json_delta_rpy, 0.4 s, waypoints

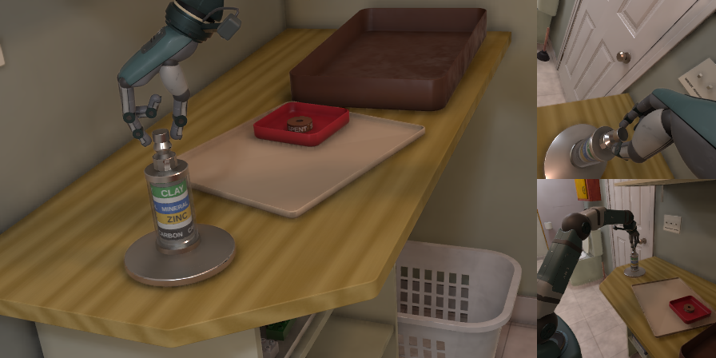R 723 221 189, 0 0 -100, 95 30 0, 14, tips 12 25 125, 19 64 126, 6 44 76. Base. Camera 374 1158 565, 20 -89 -42, -98 -17 -10

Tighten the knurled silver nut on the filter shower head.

{"arm": {"position": {"x": 0.0, "y": -0.2, "z": -0.2}, "grip": 0.00, "thumb": {"thumb_x": -6.1, "thumb_y": 14.4, "thumb_z": -0.8}, "index": {"index_x": 6.2, "index_y": -13.8, "index_z": -1.8}, "middle": {"middle_x": 0.0, "middle_y": -0.1, "middle_z": 0.0}}}
